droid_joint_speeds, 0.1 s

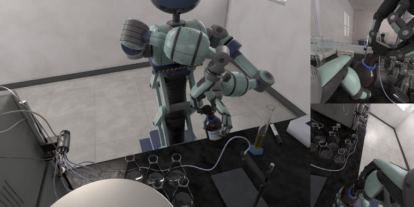R joints 123 9 -116 82 -56 95 -9, 527 -34 1070, 9 32 -94, -33 -89 -33, 28, tips 15 22 124, 23 65 125, 7 65 125, -10 43 56. L joints 57 30 -73 126 5 -87 118, 538 2 958, 43 -53 -73, -88 -44 -20, 61, tips 17 -11 125, 21 -87 127, 4 -88 126, -13 -88 122. Torso joints 378. Camera 1117 -346 1594, -79 15 -60, 23 97 -6

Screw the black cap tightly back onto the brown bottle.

[-0.04, -0.04, 0.00, -0.05, -0.02, -0.01, -0.01, 0.86, 0.000, 0.000, 0.000, 0.000, 0.000, 0.000, 0.000, 0.000, 0.000, 0.000, 0.000, 0.000, -0.01, -0.01, -0.01, -0.01, -0.02, 0.00, 0.00, 0.52, 0.000, 0.000, 0.000, 0.000, 0.000, 0.000, 0.000, 0.000, 0.000, 0.000, 0.000, 0.000, 0.000]
